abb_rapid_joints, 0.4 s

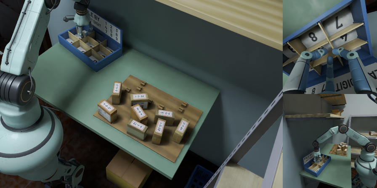R joints -17 45 75 2 53 -6, 578 191 97, 0 6 -100, 93 36 2, 16, tips 0 -15 147, 14 8 147, -14 9 147. Torso joints 310. Base. Camera -302 -671 1047, 57 28 -78, 53 -85 8
MoveAbsJ [-16.8,45.3,75.4,2.2,53.3,-5.6], vmax, fine, tool0;
g_MoveTo 15.9;
Set_thumb [0.0,-15.4,146.5];
Set_index [13.8,7.8,146.5];
Set_middle [-14.1,8.5,146.9];
Set_torso [310.1];
Set_base [0.0,0.0,0.0];

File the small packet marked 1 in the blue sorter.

MoveAbsJ [-12.5,31.9,92.8,2.2,49.3,-24.0], vmax, fine, tool0;
g_MoveTo 15.1;
Set_thumb [0.0,-15.3,146.1];
Set_index [13.8,7.9,146.4];
Set_middle [-13.2,7.3,146.9];
Set_base [-0.1,-0.1,0.0];
